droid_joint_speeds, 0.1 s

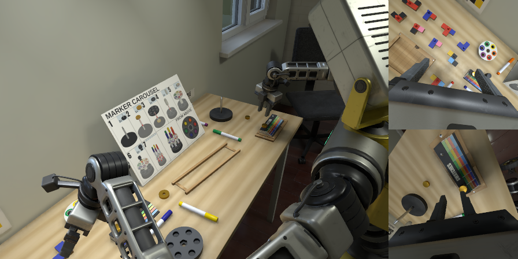R joints 79 74 -82 101 -101 84 135, 444 -409 108, 13 -9 -99, -94 30 -15, 33. L joints 52 70 -30 99 -122 94 45, 490 478 222, 43 25 -87, 50 -87 0, 110. Torso joints 365. Base. Camera 46 621 732, 51 -66 -56, -80 -60 -3

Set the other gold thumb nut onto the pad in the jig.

[-0.05, -0.10, -0.03, -0.20, -0.39, -0.32, -1.30, 0.70, -0.01, 0.01, 0.00, 0.00, 0.01, -0.01, 0.00, 0.00, 0.000, 0.000, 0.000, 0.00]
